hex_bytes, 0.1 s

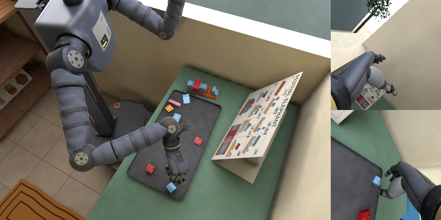R -18 925 257, -37 87 -33, 68 1 -74, 26, tips 15 18 125, 15 75 125, 6 44 75, -10 40 66, -22 39 60. L 184 426 716, 16 1 -99, -99 -5 -16, 96, tips 15 12 123, 21 -106 124, 4 -106 125, -13 -107 122, -28 -104 102. Camera 1785, -5 85 53, 100 5 0

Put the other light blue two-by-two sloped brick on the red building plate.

7E682D85B8087F4810B93800800800800800800800800800800800800800800800800800800800800800000800800800800800800800800800800800800800800800
